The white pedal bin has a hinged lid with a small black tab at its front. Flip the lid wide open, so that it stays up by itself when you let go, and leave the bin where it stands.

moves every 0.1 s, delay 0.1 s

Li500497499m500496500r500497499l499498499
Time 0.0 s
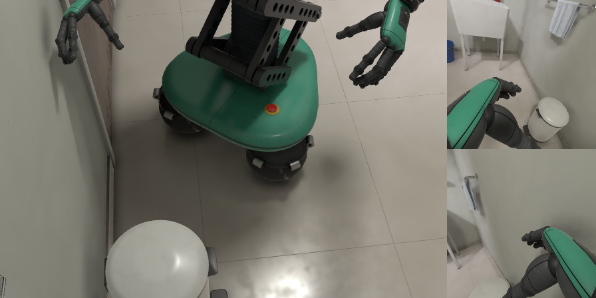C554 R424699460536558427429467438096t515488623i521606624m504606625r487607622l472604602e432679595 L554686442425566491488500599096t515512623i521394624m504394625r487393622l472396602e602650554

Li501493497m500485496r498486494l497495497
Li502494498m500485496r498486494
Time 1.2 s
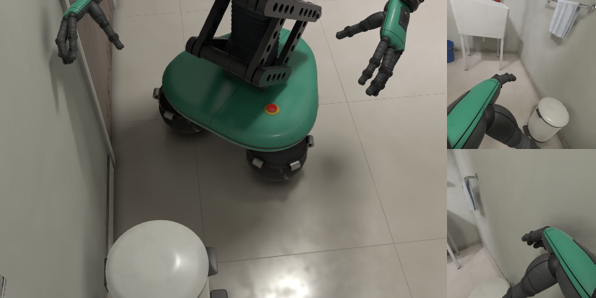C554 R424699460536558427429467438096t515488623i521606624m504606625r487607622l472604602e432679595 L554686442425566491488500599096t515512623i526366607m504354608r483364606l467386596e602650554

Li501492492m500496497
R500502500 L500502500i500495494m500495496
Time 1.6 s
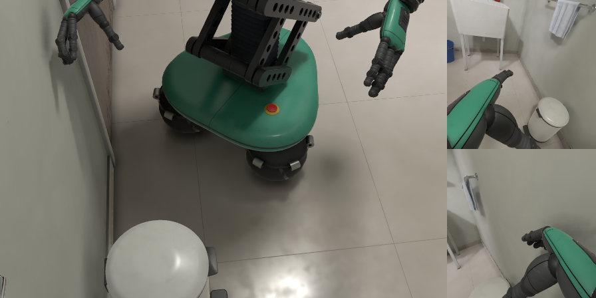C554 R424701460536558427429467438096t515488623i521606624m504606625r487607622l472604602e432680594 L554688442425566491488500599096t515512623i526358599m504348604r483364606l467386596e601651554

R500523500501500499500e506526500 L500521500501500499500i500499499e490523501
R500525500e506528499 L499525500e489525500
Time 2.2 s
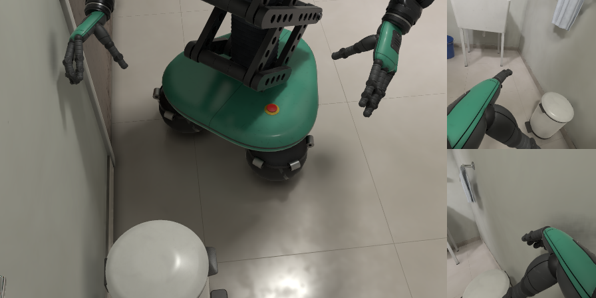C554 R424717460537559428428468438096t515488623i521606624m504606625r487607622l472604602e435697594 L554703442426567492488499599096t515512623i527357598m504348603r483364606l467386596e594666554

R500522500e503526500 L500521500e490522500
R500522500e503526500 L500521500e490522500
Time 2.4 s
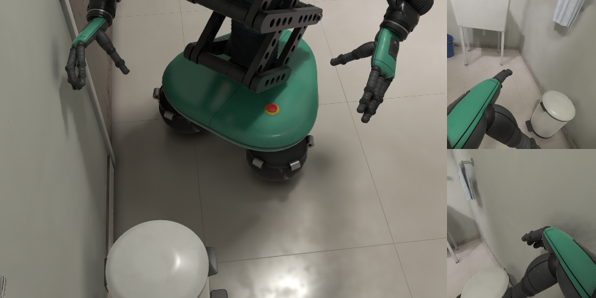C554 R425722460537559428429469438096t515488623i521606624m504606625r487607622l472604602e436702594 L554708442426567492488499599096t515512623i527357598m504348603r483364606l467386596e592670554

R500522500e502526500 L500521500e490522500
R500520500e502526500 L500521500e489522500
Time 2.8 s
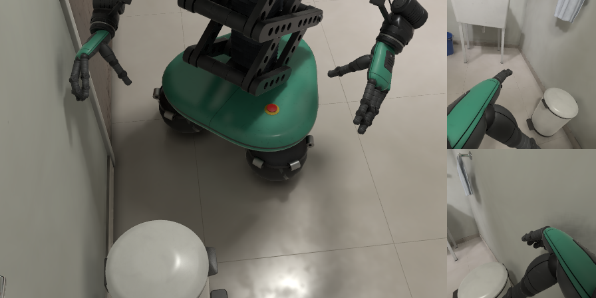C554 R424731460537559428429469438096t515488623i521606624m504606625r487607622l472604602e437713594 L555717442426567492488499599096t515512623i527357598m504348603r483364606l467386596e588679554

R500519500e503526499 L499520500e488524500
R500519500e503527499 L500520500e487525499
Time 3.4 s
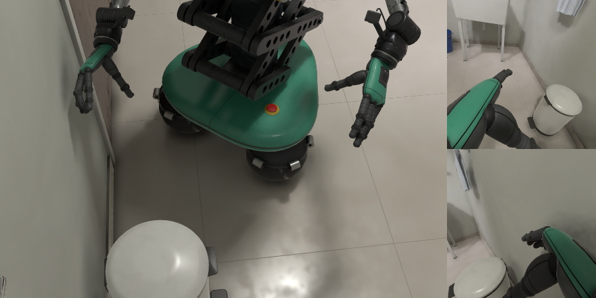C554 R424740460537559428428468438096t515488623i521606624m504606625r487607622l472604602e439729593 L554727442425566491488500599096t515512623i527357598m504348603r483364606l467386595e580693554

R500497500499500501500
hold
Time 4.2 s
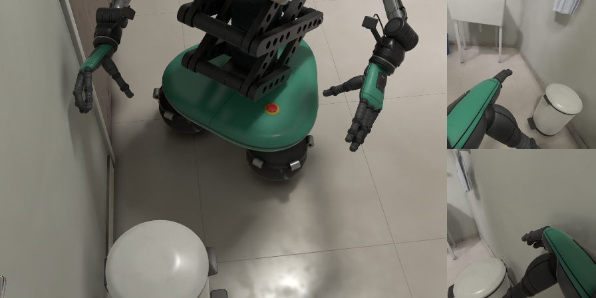C554 R424739460536558427429467438096t515488623i521606624m504606625r487607622l472604602e440728593 L552732440427568492493505600096t515512623i527357598m504348603r483364606l467386595e583694552

L486541486490511492500e524502475
L484546484489512491500e525505469
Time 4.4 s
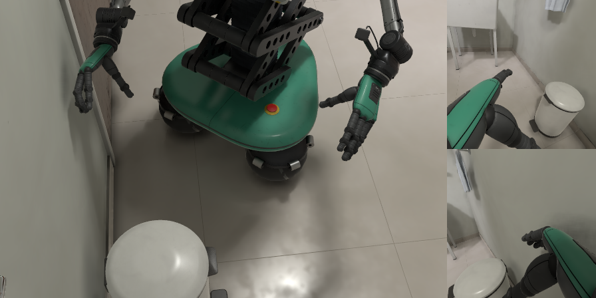C554 R424739460537558427429467438096t515488623i521606624m504606625r487607622l472604602e440729593 L550740437430571493501512599096t515512623i527357598m504348603r483364606l467386595e588694547

L483548483489512491500e514518469
L483548482489512490500e502529470
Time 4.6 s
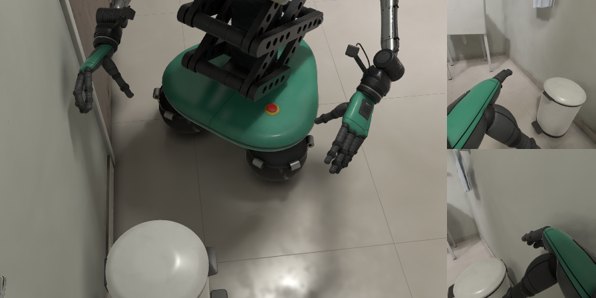C554 R424739460536558427429467438096t515488623i521606624m504606625r487607622l472604602e440729593 L546750433434575493511519598096t515512623i527357598m504348603r483364606l467386595e591697540

L482547482489512490500
L482547482488512490500
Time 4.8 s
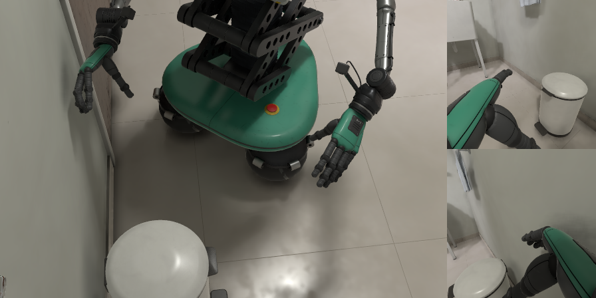C554 R424739460536558427429467438096t515488623i521606624m504606625r487607622l472604602e440729593 L543760429439579492521526594096t515512623i527357598m504348603r483364606l467386595e590704535

L481547482488512490500
L481547482489513490500
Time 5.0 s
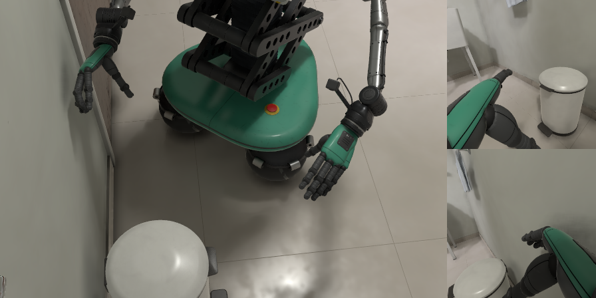C554 R424739460536558427429467438096t515488623i521606624m504606625r487607622l472604602e440729593 L539770425444582490531532590096t515512623i527357598m504348603r483364606l467385595e587712529

L480546481489513490500
L480545481489512491500
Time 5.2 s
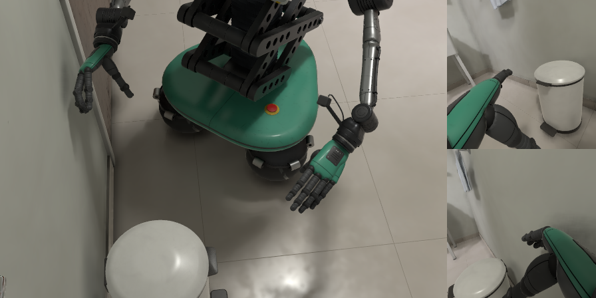C554 R424740460536558427429467438096t515488623i521606624m504606625r487607622l472604602e440729593 L535780421448585489542536584096t515512623i527357598m504348603r483364607l467385595e583718523

L479545481488512491500
L479545482488512490500
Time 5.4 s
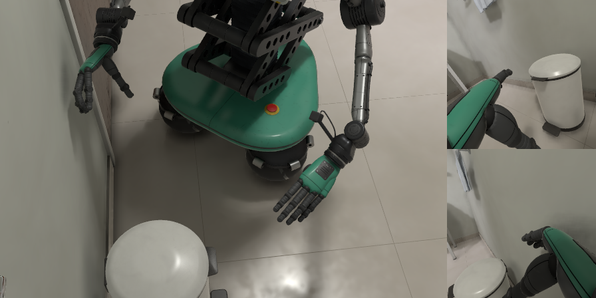C554 R424740460536558427429467438096t515488623i521606624m504606625r487607622l472604602e440729593 L531789417452587486551540577096t515512623i527357598m504348603r483364606l467385595e578724516

L478545482488512490500
L479544482489512490500
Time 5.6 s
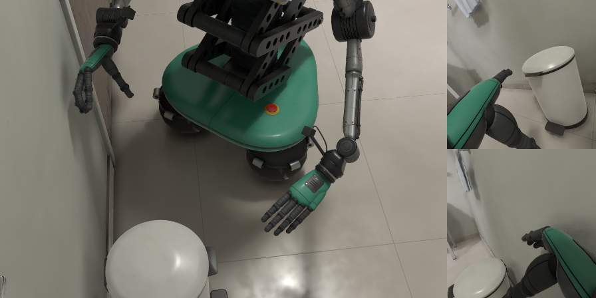C554 R424740460536558427429467438096t515488623i521606624m504606625r487607622l472604602e440729593 L527799413457589483560542568096t515512623i527357598m504348603r483364607l467385595e572728509

L480540484490511491500
L483534487491509492500
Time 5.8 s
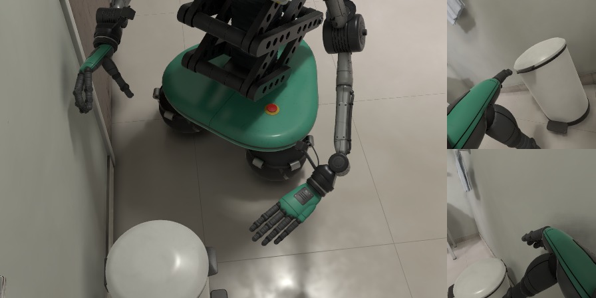C554 R424740460536558427429467438096t515488623i521606624m504606625r487607622l472604602e440729593 L522807409461590480568543560096t515512623i527357598m504348603r483364607l467385595e566731502

L487525492494507495500
L491517495496505496500
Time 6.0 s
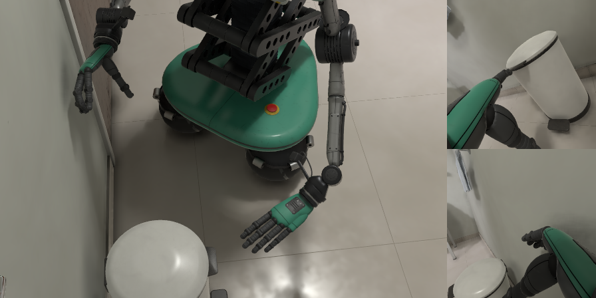C554 R424740460536558427429467438096t515488623i521606624m504606625r487607622l472604602e440729593 L519813407464590477573543554096t515512623i527357598m504348603r483364607l467385594e561733497

L496508497
hold
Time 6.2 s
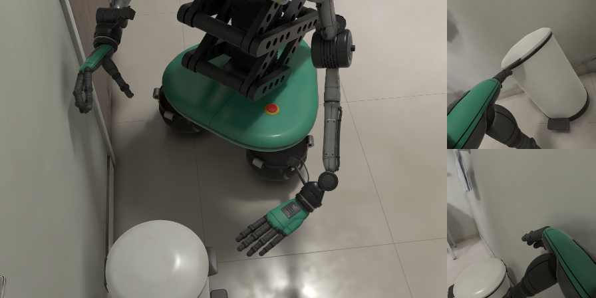C554 R424740460536558427429467438096t515488623i521606624m504606625r487607622l472604602e440729593 L518815406465591477575542552096t515512623i527357598m504348603r483364607l467385594e560733495

L501500500
hold
L499501500l500499499
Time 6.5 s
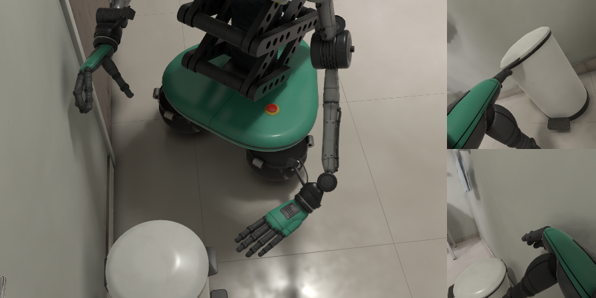C554 R424740460537558427429467438096t515488623i521606624m504606625r487607622l472604602e440729593 L518815406465591477575542552096t515512623i527357598m504348603r483364607l467385594e560733495

L494504497
L489509494500499499500
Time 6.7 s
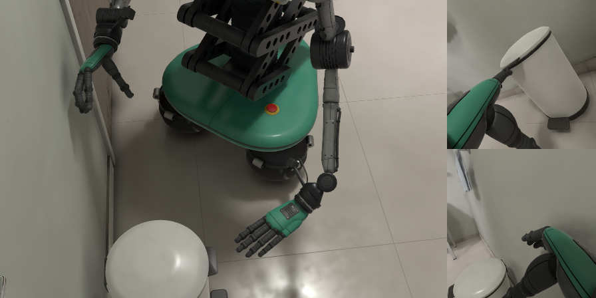C554 R424740460536558427429467438096t515488623i521606624m504606625r487607622l472604602e440729593 L518816406465591477575542552096t515512623i527357598m504348603r483364607l467385595e559733494

L482513490500498499500
L477516488501497498500
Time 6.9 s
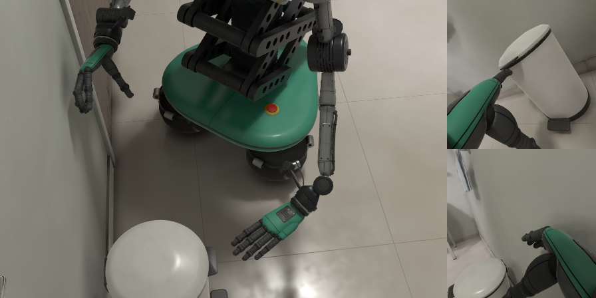C554 R424740460536558427429467438096t515488623i521606624m504606625r487607622l472604602e440729593 L514819404466591476574541553096t515512623i527357598m504348603r483364607l467385595e556734491

L475514486501497498500
L478510487501497499500
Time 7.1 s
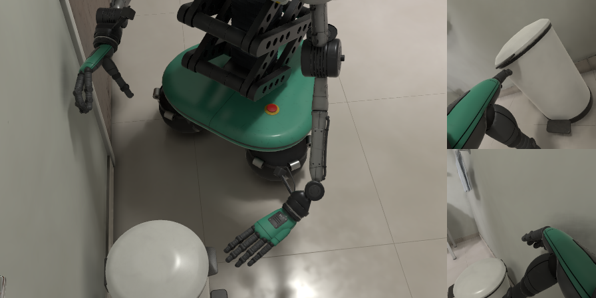C554 R424740460536558427429467438096t515488623i521606624m504606625r487607622l472604602e440729593 L509822401468592476574540555096t515512623i527357598m504348603r483364607l467385595e551734486

L483502490500498499500
L489495493
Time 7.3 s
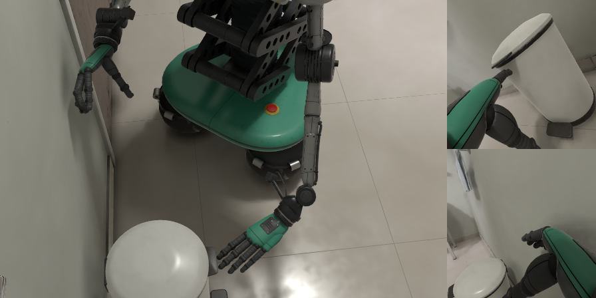C554 R424740460536558427429467438096t515488623i521606624m504606625r487607622l472604602e440729593 L505823399469592476573539556096t515512623i527357598m504348603r483364607l467385595e548733483

L494489497
L499486499
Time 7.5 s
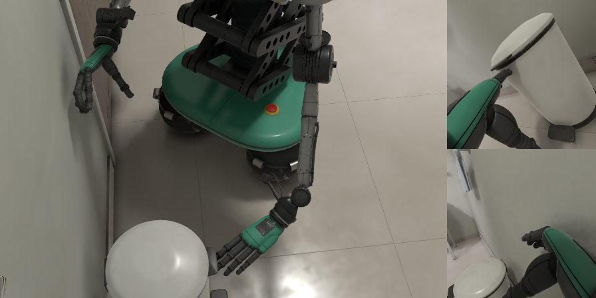C554 R424740460537558427429467438096t515488623i521606624m504606625r487607622l472604602e440729593 L504821398469592476573539556096t515512623i527357598m504348603r483364607l467385595e548734484

L500483500
L500481499e517500511
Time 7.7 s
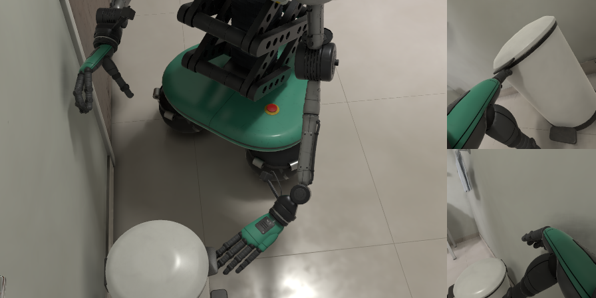C554 R424740460537558427429467438096t515488623i521606624m504606625r487607622l472604602e440729593 L504818398469592476573539556096t515512623i526358598m504348603r483364607l467385594e551734487

L500478500e518499510
L499474499i500498498
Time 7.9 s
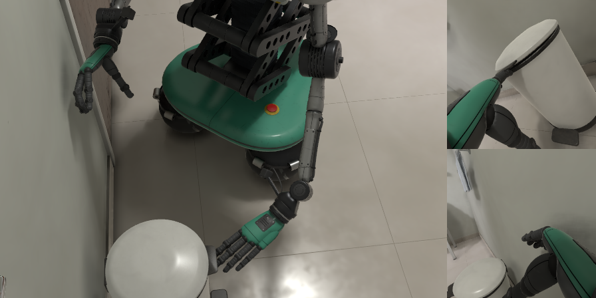C554 R424740460537558427429467438096t515488623i521606624m504606625r487607622l472604602e440729593 L504814398470592476573539556096t515512623i526359599m504348603r483364607l467385594e555734489

L497469499
L494466499500501501500i500497496
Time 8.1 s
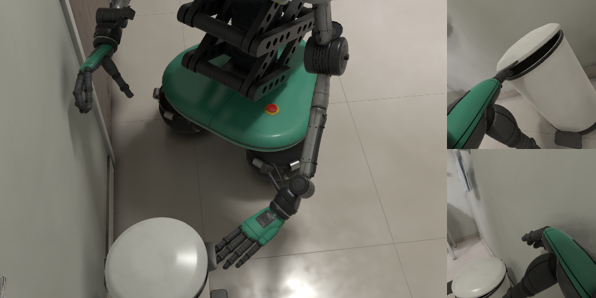C554 R424740460536558427429467438096t515488623i521606624m504606625r487607622l472604602e440729593 L503808398469592476573539556096t515512623i526358599m504348603r483364607l467385594e558733491

L491460498499501502500i500497496
L487454497499501502500i501497496
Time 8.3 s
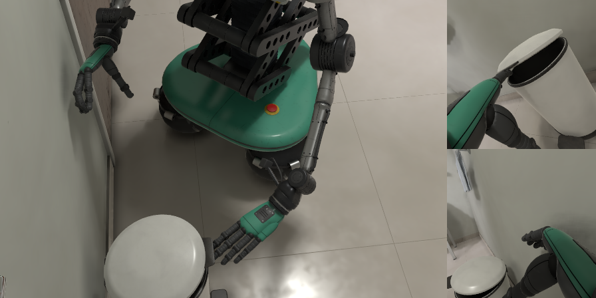C554 R424740460537558427429467438096t515488623i521606624m504606625r487607622l472604602e440729593 L502800397468592476573540555096t515512623i526357597m504348603r483364607l467385594e562732492

L481451496499501502500
L475452496i501498498
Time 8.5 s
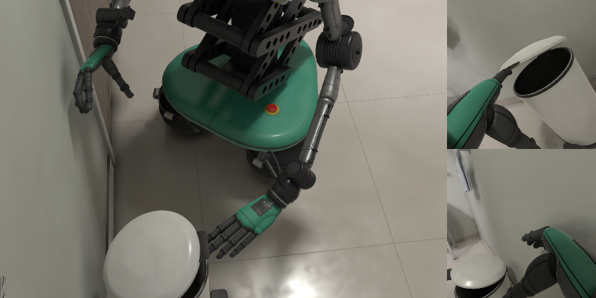C554 R424740460537558427429467438096t515488623i521606624m504606625r487607622l472604602e440729593 L498790397468591475573541554096t515512623i527357597m504348603r483364607l467385594e565731493

L471454495499501502500i501500500
L468456494i500501502
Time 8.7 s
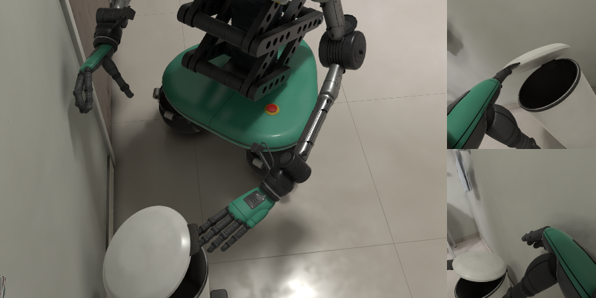C554 R424740460537558427429467438096t515488623i521606624m504606625r487607622l472604602e440729593 L492780396467591475573542554096t515512623i527356597m504348603r483364607l467385594e566731492

L463459494499501502500i499502503
L460462494499502502500i498502503e475506490
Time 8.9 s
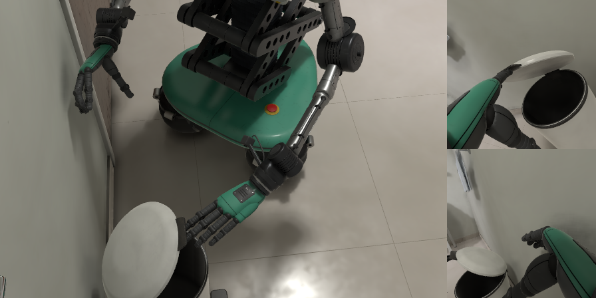C554 R424740460536558427429467438096t515488623i521606624m504606625r487607622l472604602e440729593 L485772394466590474573543553096t515512623i527358599m504348603r483364607l467385594e563731490

L457466494i499500500
L455470493499501501500i500496495m500497496
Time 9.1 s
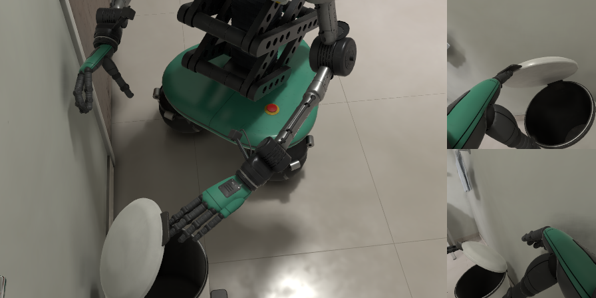C554 R424740460536558427429467438096t515488623i521606624m504606625r487607622l472604602e440729593 L476765393464590474573544552096t515512623i526359600m504348604r483364607l467385594e557733488

L452474493499501501500i501496495m500496494
L451478493499501501500i501496495m501496494e471499479
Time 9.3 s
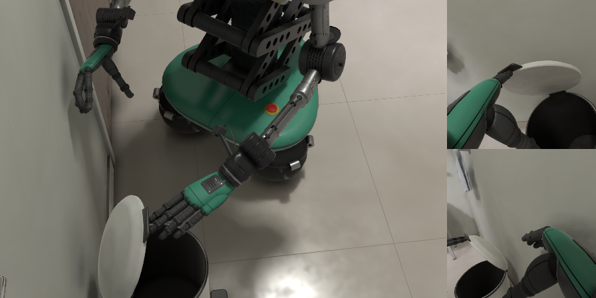C554 R424740460536558427429467438096t515488623i521606624m504606625r487607622l472604602e440729593 L467759391464590474573545551096t515512623i526357598m504346602r483364607l467385594e550733484

L452482493499501502500i502496495e475496477
L456487493i501496495m501500500e479494476
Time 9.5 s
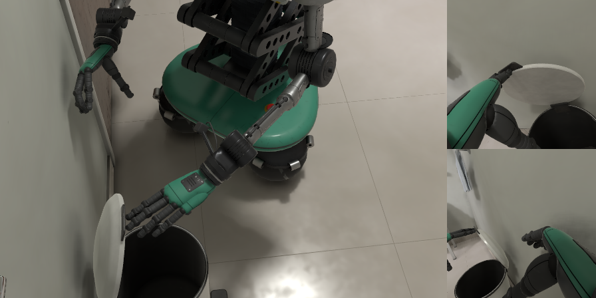C554 R424740460536558427429467438096t515488623i521606624m504606625r487607622l472604602e440729593 L456755390463589474573545550096t515512623i527355596m505345599r483364607l467385594e544733479

L461492494499501501500i500498498m500503504e482493478
L466495495499501501500i500498497e485492480
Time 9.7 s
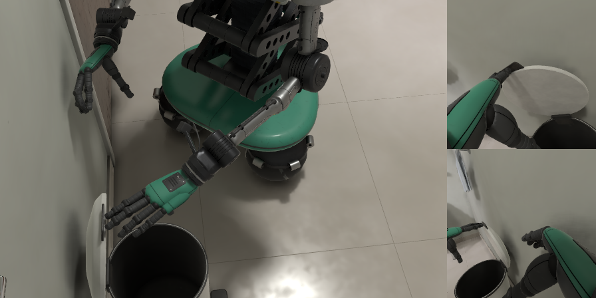C554 R424740460536558427429467438096t515488623i521606624m504606625r487607622l472604602e440729593 L448753389462589474573546550096t515512623i527353593m505346600r483364607l467385594e540731474

L471497496499501501500i500499499e488492483
L477498498i500503503e488493487
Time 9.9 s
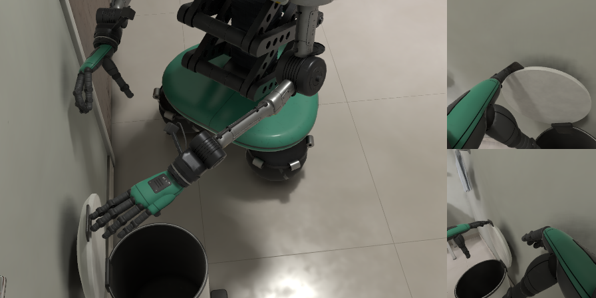C554 R424740460536558427429467438096t515488623i521606624m504606625r487607622l472604602e440729593 L442753388461588474573547549096t515512623i527353592m505348603r483364607l467385594e538729471

L483499498i500504505e491496491
L488499499i500501501e494497494
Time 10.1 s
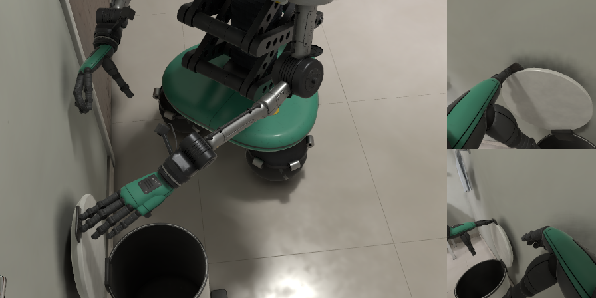C554 R424740460536558427429467438096t515488623i521606624m504606625r487607622l472604602e440729593 L438753387461588474574547549096t515512623i527357598m505348603r483364607l467385594e535728469

Le498498496
L499499500
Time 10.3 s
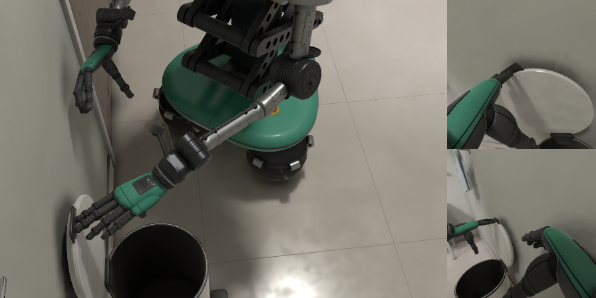C554 R424740460537558427429467438096t515488623i521606624m504606625r487607622l472604602e440729593 L436753387461588474574547549096t515512623i527357598m505348603r483364607l467385594e535728468

hold
hold
